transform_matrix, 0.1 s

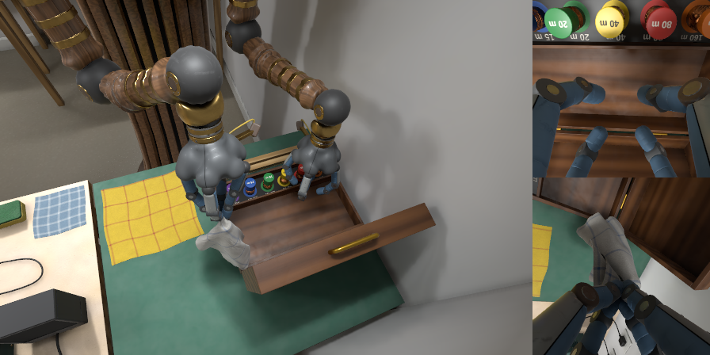R 599 23 347, 38 -1 -92, 86 -37 36, 0, tips 0 -7 180, 8 3 183, -7 12 179, -14 1 179. L 526 302 158, 18 -7 -98, -69 70 -17, 60, tips 0 40 179, 40 0 178, 0 -39 178, -40 0 179. Camera 839 -25 922, -43 25 -87, 35 93 9
right matrix: 0.345 0.857 0.382 0.599 0.929 -0.370 -0.009 0.023 0.134 0.358 -0.924 0.347; gripper: 0.000; thumb: 0.000 -0.007 0.180; index: 0.008 0.003 0.183; middle: -0.007 0.012 0.179; ring: -0.014 0.001 0.179
left matrix: -0.701 -0.691 0.175 0.526 -0.709 0.702 -0.066 0.302 -0.078 -0.170 -0.982 0.158; gripper: 0.060; thumb: 0.000 0.040 0.179; index: 0.040 0.000 0.178; middle: 0.000 -0.039 0.178; ring: -0.040 0.000 0.179

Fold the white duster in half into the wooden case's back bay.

right matrix: 0.471 0.798 0.375 0.603 0.862 -0.508 -0.001 0.013 0.189 0.324 -0.927 0.343; thumb: 0.000 0.031 0.149; index: -0.052 0.000 0.129; middle: 0.000 -0.036 0.134; ring: 0.036 0.000 0.135
left matrix: -0.701 -0.691 0.175 0.526 -0.709 0.702 -0.066 0.300 -0.077 -0.170 -0.982 0.160; index: 0.040 0.000 0.179; middle: 0.000 -0.040 0.179
